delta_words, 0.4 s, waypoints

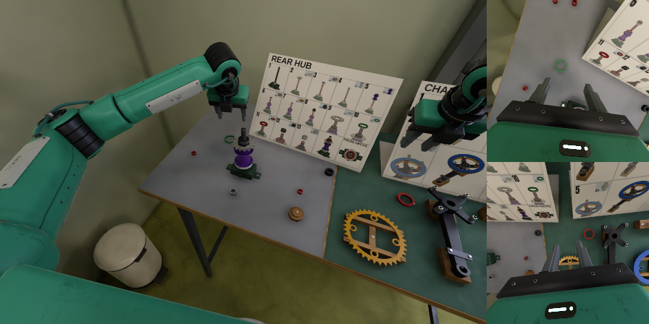R 403 341 376, 11 94 31, 95 -1 -30, 33. L -37 411 590, 6 94 34, 98 0 -17, 68. Base. Camera 558, 0 73 68, 100 0 0

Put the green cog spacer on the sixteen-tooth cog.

R right 0 L left 13 down 84 away 46 tipaway 1 ccw 8 close 6 B500500500
